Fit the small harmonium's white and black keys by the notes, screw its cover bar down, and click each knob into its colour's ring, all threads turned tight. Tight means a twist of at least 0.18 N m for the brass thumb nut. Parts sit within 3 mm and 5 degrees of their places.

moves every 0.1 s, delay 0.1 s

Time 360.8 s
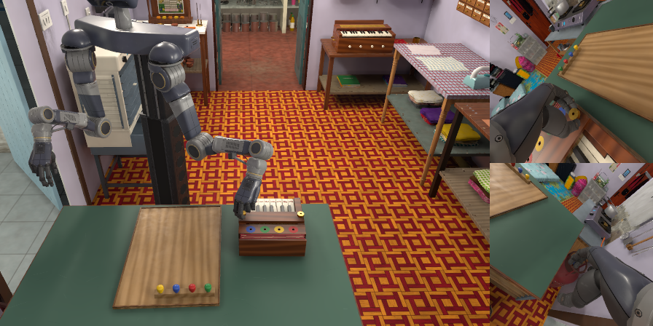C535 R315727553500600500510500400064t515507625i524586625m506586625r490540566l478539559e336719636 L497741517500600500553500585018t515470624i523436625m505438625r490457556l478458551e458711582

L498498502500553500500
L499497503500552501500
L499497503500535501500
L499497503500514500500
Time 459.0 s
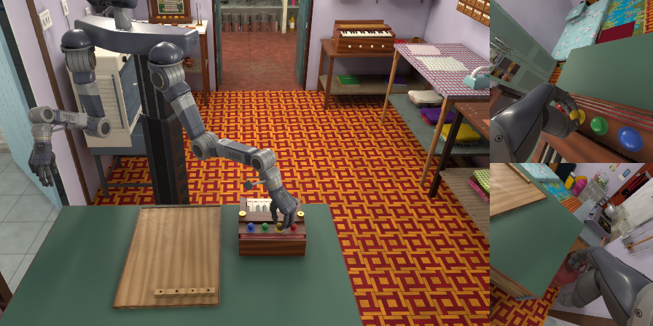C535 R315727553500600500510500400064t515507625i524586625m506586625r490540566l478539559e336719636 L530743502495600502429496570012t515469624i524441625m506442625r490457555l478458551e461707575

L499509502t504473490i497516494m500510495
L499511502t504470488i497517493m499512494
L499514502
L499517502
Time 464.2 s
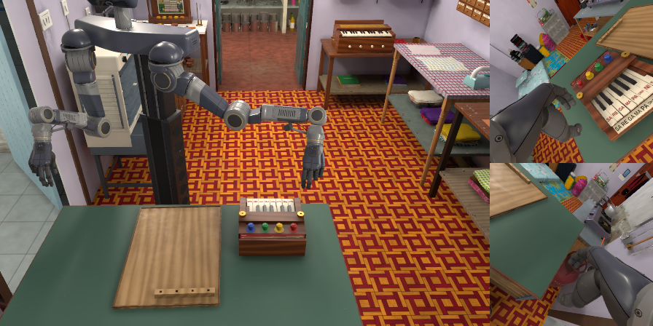C535 R315727553500600500510500400064t515507625i524586625m506586625r490540566l478539559e336719636 L556722537500600500518500598038t515480624i524426625m506427626r490459566l479461560e492679585

L500499502
hold
hold
hold
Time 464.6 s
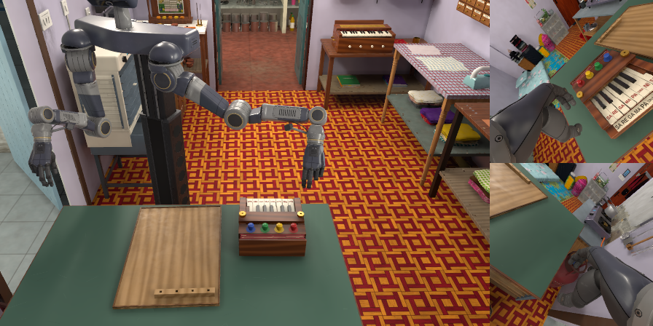C535 R315727553500600500510500400064t515507625i524586625m506586625r490540566l478539559e336719636 L556722538500600500519500598038t515480624i524426625m506427626r490459566l479461560e493678585

hold
hold
hold
hold
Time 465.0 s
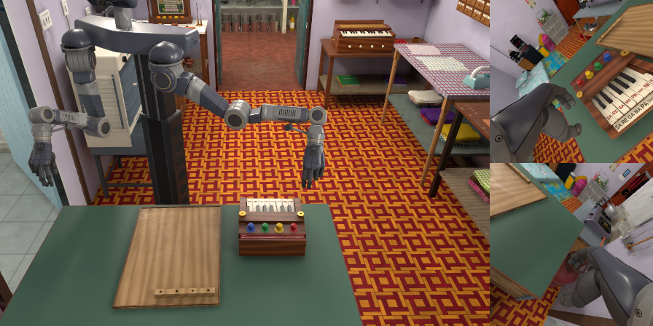C535 R315727553500600500510500400064t515507625i524586625m506586625r490540566l478539559e336719636 L556722538500600500519500598038t515480624i524426625m506427626r490459566l479461560e493678585

hold
hold
hold
hold
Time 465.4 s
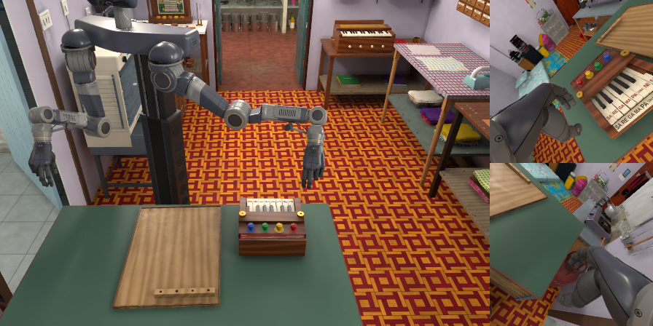C535 R315727553500600500510500400064t515507625i524586625m506586625r490540566l478539559e336719636 L556722538500600500519500598038t515480624i524426625m506427626r490459566l479461560e493678585

done
